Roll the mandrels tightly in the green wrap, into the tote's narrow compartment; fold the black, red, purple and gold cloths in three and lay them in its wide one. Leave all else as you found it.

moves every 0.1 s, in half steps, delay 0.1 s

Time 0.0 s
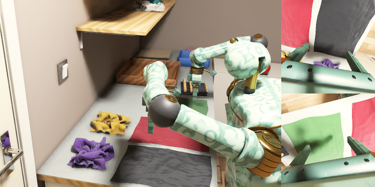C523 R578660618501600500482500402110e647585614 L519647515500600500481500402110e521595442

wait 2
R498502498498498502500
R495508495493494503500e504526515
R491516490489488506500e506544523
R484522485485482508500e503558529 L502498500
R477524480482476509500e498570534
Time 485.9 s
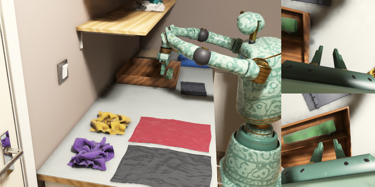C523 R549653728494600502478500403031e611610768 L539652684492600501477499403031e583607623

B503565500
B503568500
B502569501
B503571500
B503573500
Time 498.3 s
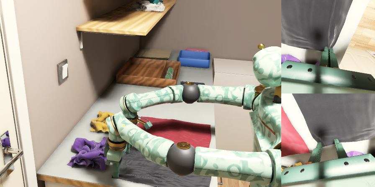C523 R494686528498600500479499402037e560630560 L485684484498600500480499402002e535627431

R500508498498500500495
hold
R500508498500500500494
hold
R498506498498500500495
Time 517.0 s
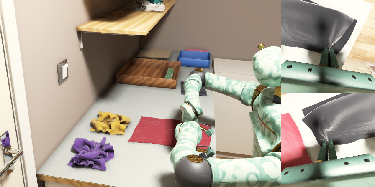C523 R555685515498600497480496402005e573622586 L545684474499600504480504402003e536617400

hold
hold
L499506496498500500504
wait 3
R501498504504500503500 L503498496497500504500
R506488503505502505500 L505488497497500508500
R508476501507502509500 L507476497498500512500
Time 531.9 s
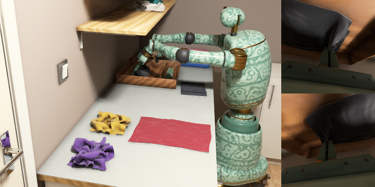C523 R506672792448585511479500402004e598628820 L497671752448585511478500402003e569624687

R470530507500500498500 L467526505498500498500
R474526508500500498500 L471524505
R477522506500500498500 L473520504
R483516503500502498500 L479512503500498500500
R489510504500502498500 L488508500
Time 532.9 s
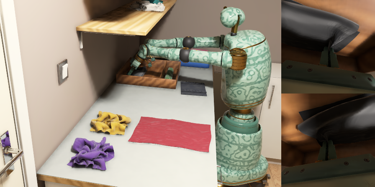C523 R496681794451587511479500402004e594631801 L487680754451587511478500402003e577629711

R502500502 L500498498
L500500498
R502502502
L500500498
R502502502 L500500498
L500500498
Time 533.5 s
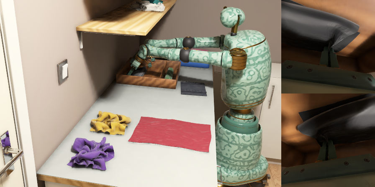C523 R496681794451587510479500402004e594631801 L487681754451587511478500402003e577630712

L500500498
R500500502500500500510 L498502498500498500510
R501500504500500500508 L499500494500498500509
R503498507500500500506 L499500494500500500505
R503496507 L501498494
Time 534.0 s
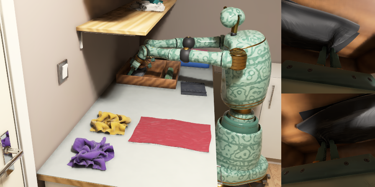C523 R496682795451587510479500402012e594631801 L487681753451587511479500402013e577630712

R503496505500500500506 L501498494500500500505
R501498504 L501500492
R503498507500500500506 L501500492500500500506
R503498507 L501502492
R503498509500500500506 L499502494500500500506
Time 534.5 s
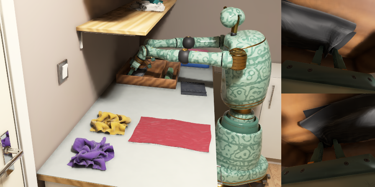C523 R496682796452587510479500402030e594631803 L487681752451587510479500402030e575630707

R503500507 L499502494
R503502505 L501500494
R502502502 L501500494
L500502498
R502500500
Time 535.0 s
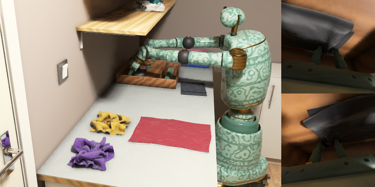C523 R497682798452587510479500402036e594632805 L486682750451587511479500402036e574631704

L502500500
hold
hold
hold
R500498502502500502500 L500498498
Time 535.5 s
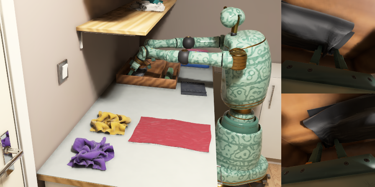C523 R497682798452587510479500402036e594632805 L486682750451587511479500402035e574631705

R501498506 L501496496
R502498511 L500496490
R504498515 L497498483
R507498521 L496498477
R508500526 L496498475
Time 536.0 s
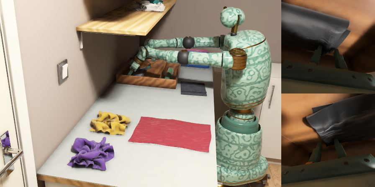C523 R497682800451586511479500402036e595632808 L486682748451587510479500402036e573631702

R508500528 L497500471
R506500525 L497500471
R505500521 L498500477
R506498515 L499498484500500500503
R511488506 L508488491
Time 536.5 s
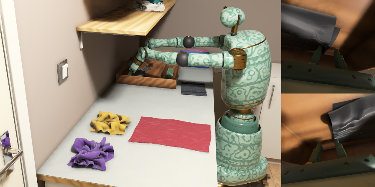C523 R498682806451586511479500402036e596633814 L485682742451587511479500402036e571631694

R517474497500500500504 L519474495500500500503
R526456490 L531458497
R534446487 L537448498
R534446487 L535448498
R528456490 L531458499e499472471
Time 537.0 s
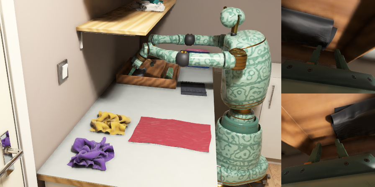C523 R505673805451586511479500402040e599630823 L491673740451586511479500402040e569628683

R515474492500500500500 L518476499
L508492501500500498503
L502500500
hold
hold
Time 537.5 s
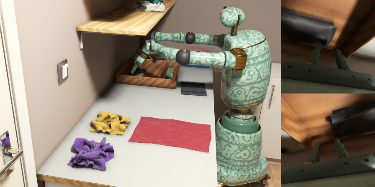C523 R507669804451586511479500402040e600628827 L494669740451587511479500402043e569624679

hold
L500498500
hold
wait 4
R502496498
hold
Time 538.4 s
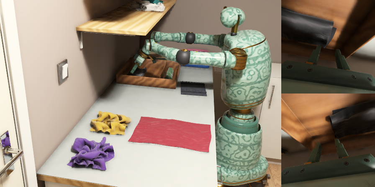C523 R507669804451586511479500402040e600628827 L494668740451587511479500402043e569624680

hold
hold
R515494492498500498500 L518494499498500498500
R531488483499500494500e506484513 L536486500499500494500
R547480475498500489500 L551480498498500489500
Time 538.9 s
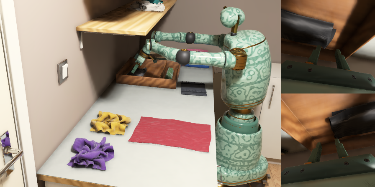C523 R509669803452587511479500402040e601628827 L495668740452587510479500402043e569624679

R555476471496500487500 L561478498498500488500
R562476468496500485500 L569476499496500485500
R567474464497500483500 L575474500497500483500
R569474463497500481500 L577472498497500481500
R567474462497500483500 L577474498497500481500
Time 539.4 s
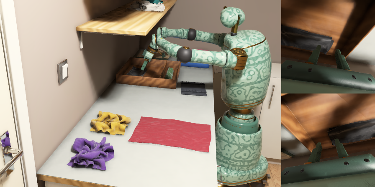C523 R523663795462592508479500402040e603622832 L511662740462592508478500402043e569618672

R562476466497500483500 L571476499497500483500
R557478471496500485500 L563478498496500485500
R547482475498500488500 L551482498498498488500
R533488481497500491500 L536486500499498492500
R518492489 L520492499499500496500
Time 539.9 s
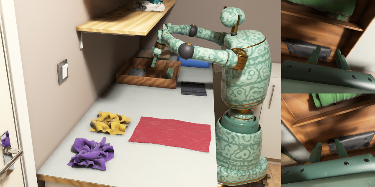C523 R539657787475597506479500402040e604615833 L529656739475597506479500402043e570612669

L508496499
R502498500500500498500
hold
hold
hold
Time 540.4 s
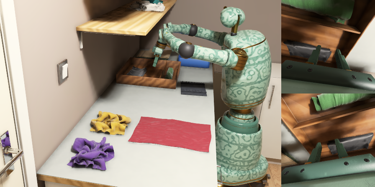C523 R541657786476597505479500402040e604614833 L530656739476597505478500402043e570610669

B500503500
B500508500
B499513500
B499519500
B499524500
B498530499
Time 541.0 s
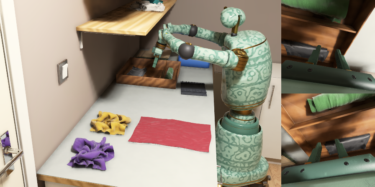C523 R540657781476597505479500402040e604614828 L530656734476597505478500402043e570611664

B498535500
B498540500
B498544500
B497548499
B497552499
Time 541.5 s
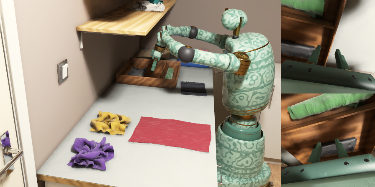C523 R537657762476597505479500402040e601614809 L527656715476597505478500402043e566610644

B497556500
B497560500
R500500498 B497563500
B497564499
B497567499
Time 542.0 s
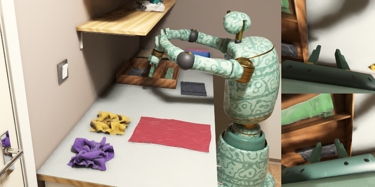C523 R532657732476597505479500402040e596614779 L522656685476597505478500402043e562611614

B496568499
B496570500
B496570500
B496571500
B496571499
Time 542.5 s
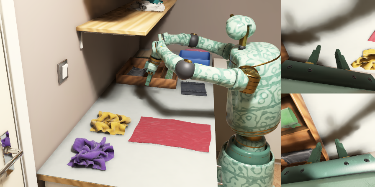C523 R527657699476597505478500402040e590614742 L517655653476597505478500402043e556610578

B497569499
B497568499
B497567500
B496565500
B496563500
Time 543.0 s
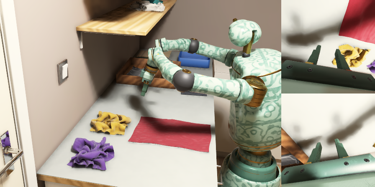C523 R521657660477597505478500402040e585614706 L510656613476597505478500403043e549611542

B497559500
B498556499
B497553499
B497550500
B498545500
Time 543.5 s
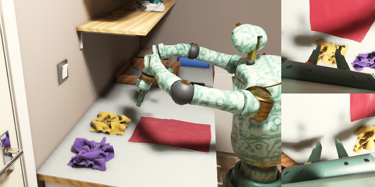C523 R515657629477597505478500402040e580614675 L505656582476597505477500403043e544611511

L502498502 B498540500
B498535499
B498530500
B499525500
B499520500
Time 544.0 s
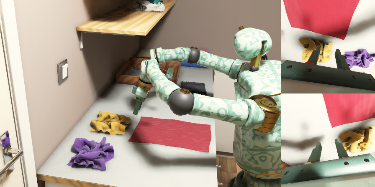C523 R512657610477597506478500403040e576614654 L502656563476597506477500403043e541611491

B499515500
B499509500
hold
hold
hold
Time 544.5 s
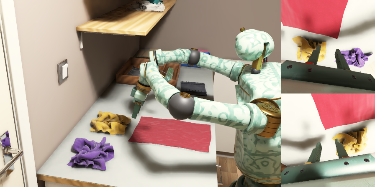C523 R511657601477597506478500402040e575614648 L500655554476597506477500403043e540610484

hold
R500502498 L500502498
R499520494497500493500 L499520496499500492500
R496540489496500485500 L493540491497500483500
R494558485495500479500 L490558486495500479500
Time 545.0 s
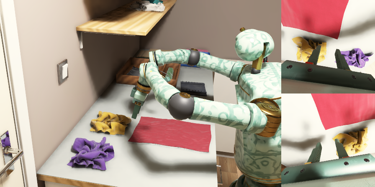C523 R511658601478597505478500403040e575615647 L500657555478597505477500403043e540612484

R493564483495500479500 L490566486495500479500
R496564485495500483500 L494564489497500481500
R497562491496500485500 L495560493498500486500
R499556496497500491500 L499554496499500492500
R500548498499500496500 L500548498499500496500
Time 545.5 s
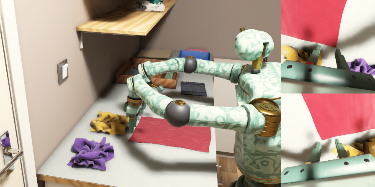C523 R509675598496600500478499403040e570623639 L498674552496600502477501403043e538621488

R502538500 L502538498498500498500
R502530500 L502530500
R502516500500500500500 L500516500
R502504500
hold
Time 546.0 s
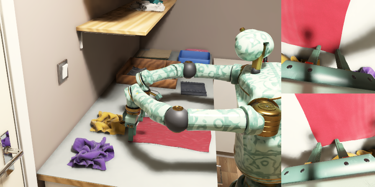C523 R509685598498600500478499403040e570629638 L498684552498600501478501403043e538627490

hold
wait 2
R500502498 L502502500
R500504498 L502504500
R502506500 L502506500
R502506500 L500506500500500500497
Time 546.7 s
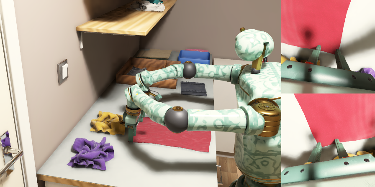C523 R509685597498600500478499403040e570630638 L498684552498600501478501403043e538627490

R500506500 L500508500
R500508500
hold
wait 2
R500508500500500500497 L500506500500500500496
hold
